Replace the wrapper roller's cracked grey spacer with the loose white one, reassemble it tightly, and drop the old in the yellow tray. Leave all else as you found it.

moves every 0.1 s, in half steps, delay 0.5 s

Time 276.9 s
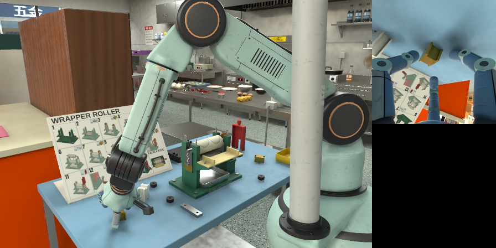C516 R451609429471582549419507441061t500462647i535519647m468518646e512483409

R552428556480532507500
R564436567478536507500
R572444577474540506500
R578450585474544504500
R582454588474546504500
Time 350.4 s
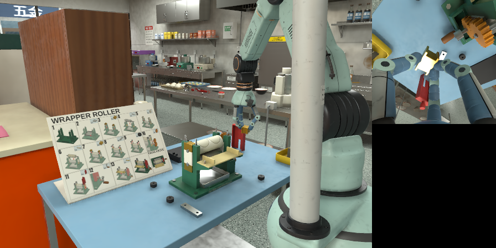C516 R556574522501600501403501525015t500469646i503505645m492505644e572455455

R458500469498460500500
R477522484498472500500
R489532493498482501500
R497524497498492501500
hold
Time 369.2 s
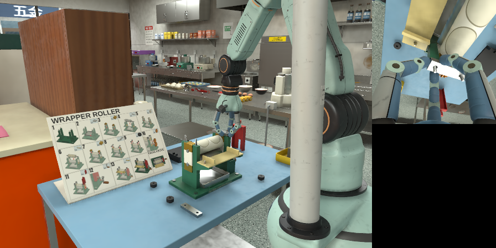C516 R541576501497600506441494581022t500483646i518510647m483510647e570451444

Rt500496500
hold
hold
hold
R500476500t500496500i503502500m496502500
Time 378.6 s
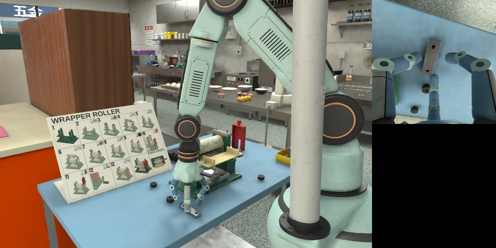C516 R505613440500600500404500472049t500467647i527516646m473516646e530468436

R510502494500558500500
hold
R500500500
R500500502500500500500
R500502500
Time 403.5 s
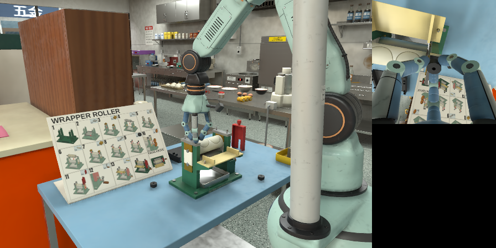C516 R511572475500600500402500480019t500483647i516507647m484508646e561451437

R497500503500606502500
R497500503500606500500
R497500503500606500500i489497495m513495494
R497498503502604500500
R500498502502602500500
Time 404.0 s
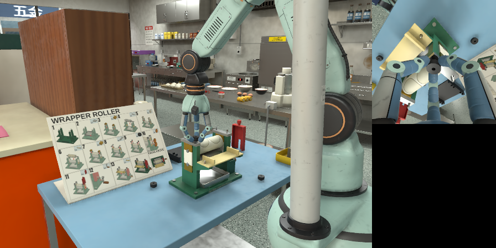C516 R510572475500600500435500576019t500483647i514508646m483508647e561451436

R500500502502604500500
R500500502501604502500
R500500502501606502500
R500500502500604500500i490496495m513495494
R500500502500604500500
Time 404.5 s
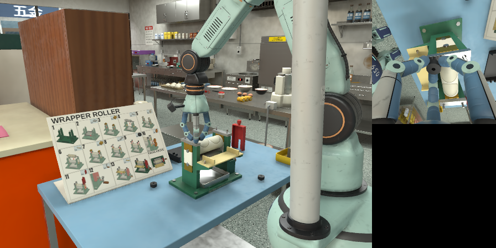C516 R510572475501600500526500596019t500483647i514509646m483508647e561451437

R500500502500602500500
R500500500500604500500t500506497i492496497m510496496
R500500500500602500500t500502499i497499499m503498499
R500500500500598500500t500498500i501500500m499500500
R500500500500560498500t500496500i502501499m497501500
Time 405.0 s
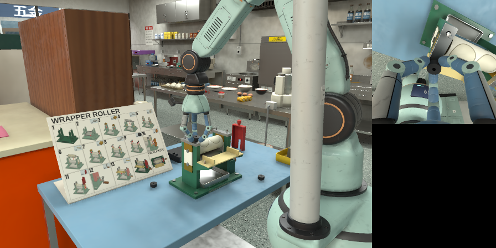C516 R510572475500600500591500541019t500483646i514509646m483509647e561451437

Rt500495500i503502499m495502499
Rt500494500i504503499m496503499
Rt500496500i504502500m498502500
R500500500500492500500
R500500500500454500500m501500500
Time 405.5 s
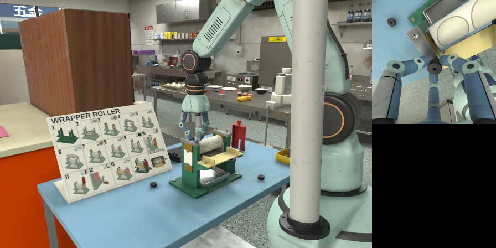C516 R510572476500600499591500458023t500481646i517510647m482510647e561451437

R500500500500412500500
R500500500500394502500
R500500500500388502500
R500500500500388500500
R500500500500388500500
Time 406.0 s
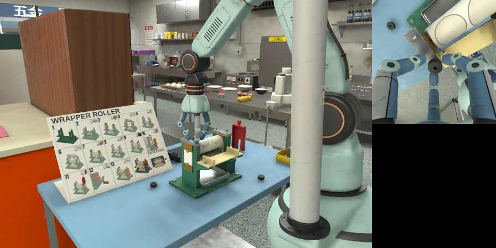C516 R510572475500600500598500480033t500476646i521512646m479512647e561451437

R500500500500388500500
R500500500500388500500
R500500500498390500500
R500500500498390500500
R500500500500390500500
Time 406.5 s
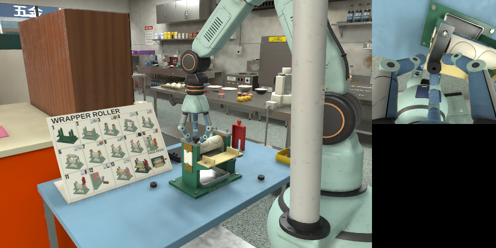C516 R510572475500600500566500575032t500476646i521512646m479512646e561451437

R500500500500388500500
R500500500500388500500
R500500500500390500500
R500500500500390500500
R500500500500388500500
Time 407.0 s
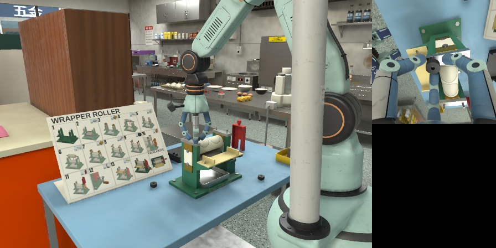C516 R510572475500600500479500598032t500476646i521512646m479512646e561451437

R500500500500388500500
R500500500500390498500
R500500500500388498500
R500500500500388500500
R500500500500388500500
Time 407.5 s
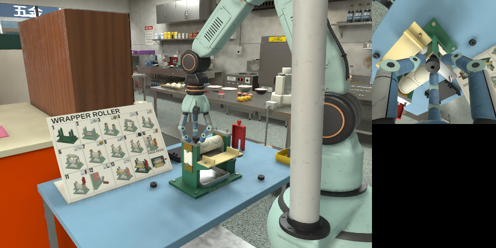C516 R510572475500600500405500530032t500476646i521512646m479512646e561451437

R500500500500390500500
R500500500498390500500
R500500500500388500500
R500500500500390500500
R500500500500388500500t500504500i497498500m504498500
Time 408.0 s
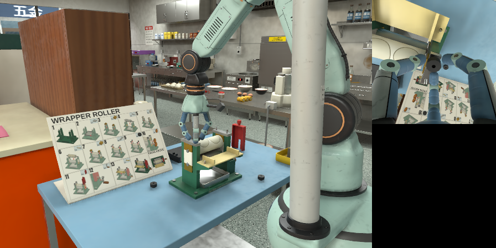C516 R510572475500600501433500426032t500476646i521512646m479512646e561451437

R500500500500388500500
R500500500500398500500t500504500i497498500m504498500
R500500500500436500500t500504500i497498500m504498500
Rt500504500i499500500m504498500
Rt500504500i501500500m499500500
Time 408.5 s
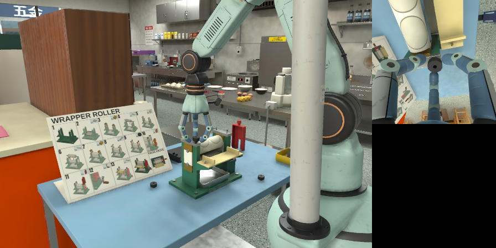C516 R510572475499600500521500402031t500477646i521512646m480512646e561451437

R500500500500500500500t500504500m499500500
Rt500501499i497498499m504498498
R500500500500508500500t500504498i493495497m508495497
R500500500500546500500t500503498i494496498m507496498
R500500500500588500500t500504498m506496497
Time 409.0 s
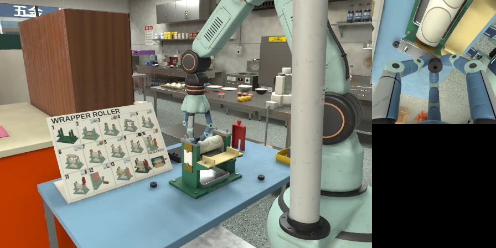C516 R510572475500600500565500424023t500483647i519511647m483510647e561451437

R502500500500608500500t500505498i492497497m506496497
R502500500500610500500t500506497i491497496m507495496
R500500500500612500500t500507497i490497496m508495496
R500500498500612498500t500508496i489497495m509494495
R500500498500612498500i488496495
R499500498500612500500
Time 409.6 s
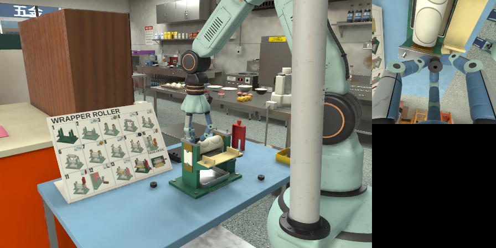C516 R510572475499600500526500403021t500483646i519509646m485509646e561451437

R499498498500612500500i489497496
R499498498500612500500
R499500498502612500500
R496500499502610500500
R496498499500610500500
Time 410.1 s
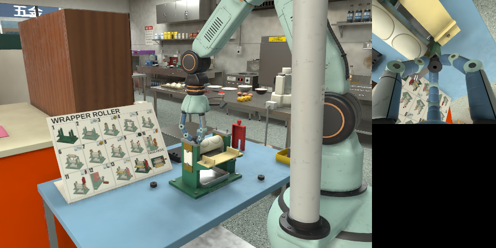C516 R510572476500600500423500437019t500483646i518508646m485508646e561451437

R496498499500610502500
R496500499501612502500
R496498499502612500500i491497496m510496496
R496498501500610500500
R496500501500612502500
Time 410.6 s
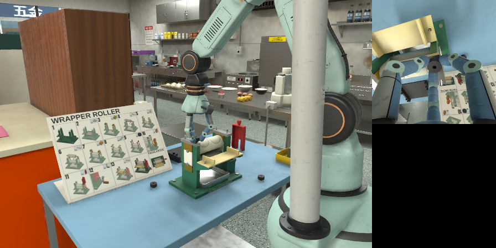C516 R511572476501600500403501525020t500483646i517508646m484507646e561451437

R496500501501612502500t500509496i492496496
R496498501502610500500
R495498503500612500500
R495500503500612500500
R495500503502614500500
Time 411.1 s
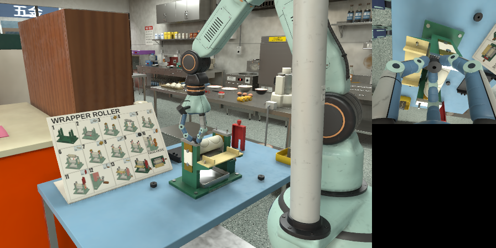C516 R511572475501600500473501596020t500483646i516509646m484507646e561451437

R497498503502614500500
R497498503502612500500i492494496m511494495
R497500503502612500500t500506497i494496497m508495496
R497500503502612500500t500502499i498499499m503498499
R499498504502604500500t500499500i501501500m499500500
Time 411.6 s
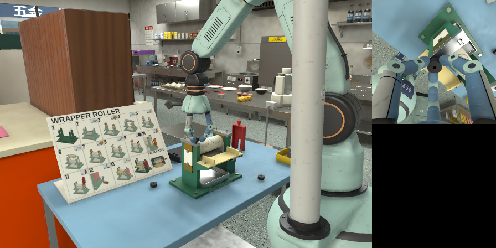C516 R511572475501600499570500572020t500484646i517509646m484508646e561451437

R500498502502566500500t500497500i502502500m497502500
R500500502t500495500i503502500m496502500
R500500500500504500500
R500500500t500497500i501500500m497502500
Rt500498500i500501500m499502500
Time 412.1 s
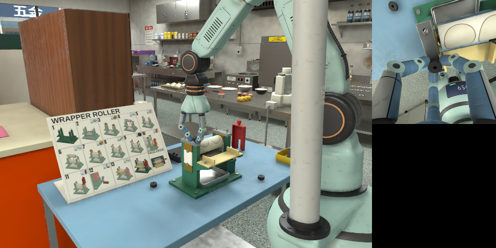C516 R510572475500600499597499476021t500483646i518510646m484508647e561451437

R500500500500492500500
R500500500500452500500t500498501
R500500500500412500500
R500500500500392500500i501500501
R500500500498388500500
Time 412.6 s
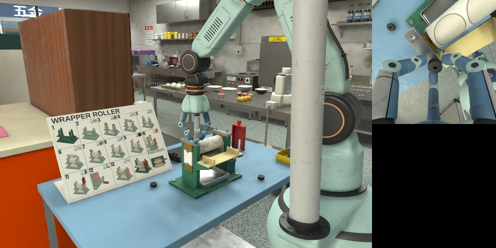C516 R510572475500600500590500457030t500478646i520511646m479511647e561451437

R500500500498388500500
R500500500500390500500
R500500500500388502500
R500500500498388500500
R500500500498388500500
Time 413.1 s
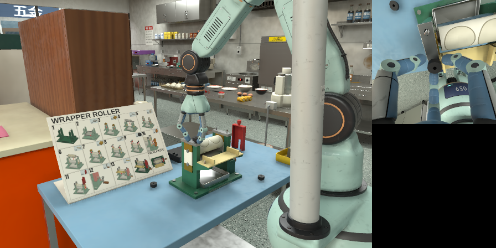C516 R510572475500600500598500522032t500476647i521512647m479512647e561451437

R500500500500388500500
R500500500500388500500
R500500500500388500500
R500500500500388500500
R500500500500388500500
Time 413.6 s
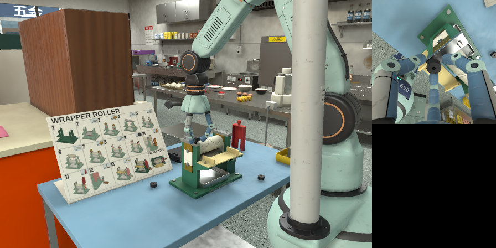C516 R510572475501600500531500595032t500476647i521512647m479512647e561451437

R500500500498388500500
R500500500498390500500
R500500500500390500500
R500500500500390500500
R500500500500390500500
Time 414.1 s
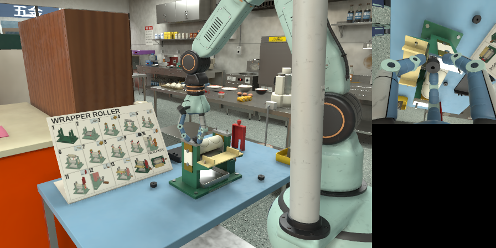C516 R510572475500600501425500567032t500476647i521512647m479512647e561451437

R500500500500390500500
R500500500500388500500
R500500500500388500500
R500500500500390500500
R500500500500388500500
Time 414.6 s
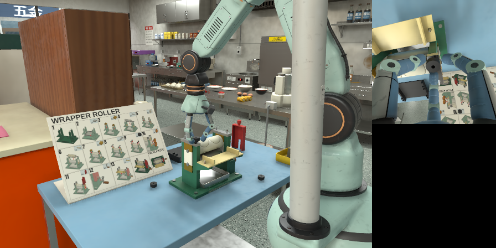C516 R510572475500600500402500479032t500476647i521512647m479512647e561451437

R500500500500388500500
R500500500500388500500t500506500i495497500m505498500
R500500500500390500500
R500500500500396500500t500506500i495497500m505497500
R500500500500436500500t500506500m505497500
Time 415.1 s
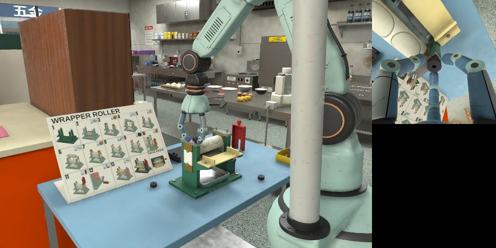C516 R510572475499600500479500402032t500476647i521512647m479512647e561451437

R500500502500478500500t500506500i499499499m501499500
Rt500502498i496496497m503498498
Rt500505497i491493496m508496496
R500500500502508500500i490492495m510494495
R500500500502546500500m509495496
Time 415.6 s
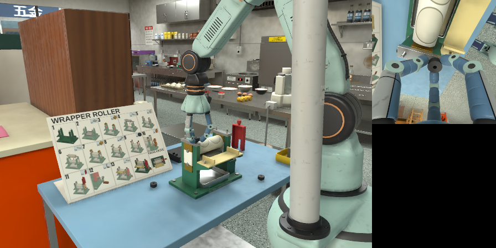C516 R510572475500600499564500423022t500482647i517511648m484509647e561451437

R500500500500588500500t500506497m509495495
R500500502500608500500t500507497i489493495m510494495
R500500502500610500500t500508496i487493494
R500498500500610500500t500508496m510493494
R500500500500612500500
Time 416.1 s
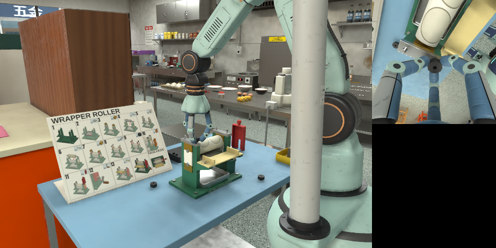C516 R510572475500600500560500420020t500483647i516511647m484509647e561451437

R500500500500612500500i486494494
R500498500500612500500t500509496m509493495
R498498500502614500500
R498500500502612500500
R498500500500610500500
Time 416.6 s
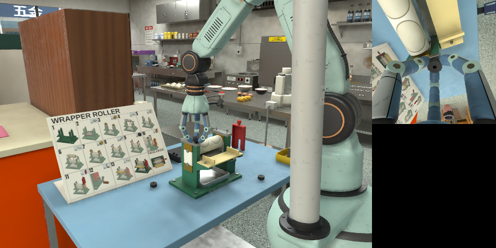C516 R510573475500600500455500411020t500483646i517509647m486509646e561451437

R498498500500612500500
R498498500500610500500
R498500500502612500500i488495495
R498500500502612500500
R498498500501612502500
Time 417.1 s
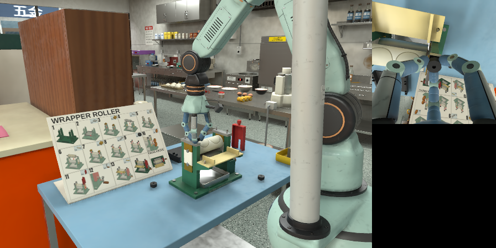C516 R510573475500600500400500494019t500482647i516509647m485508646e561451437

R498500501500610502500
R498500501500612500500
R498498500500610500500i490494495m512495495
R498500500502612500500
R498500501502610500500
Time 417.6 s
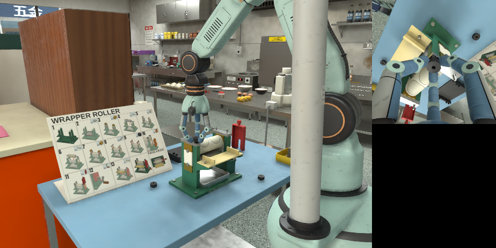C516 R510573475501600500436500577019t500482647i515510647m484508646e561451437

R498500501500610500500
R498500501500610500500i491493495m512494494
R498500501502610500500
R498500501502610500500
R498500501502610500500t500507497i493494496m510495495
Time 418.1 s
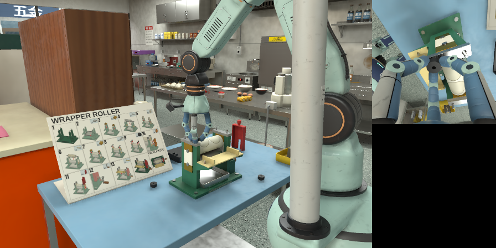C516 R510573475501600500544500590020t500483647i514510647m484508647e561451437

R498500501502612500500t500502499i497498499m503498499
R498498501500606500500t500499500i500501500m499500500
R498500501500564500500t500496500i502502500m497501500
R500500502500524500500t500494500i503502499m495502500
R500500500t500494500i505502499m495502499
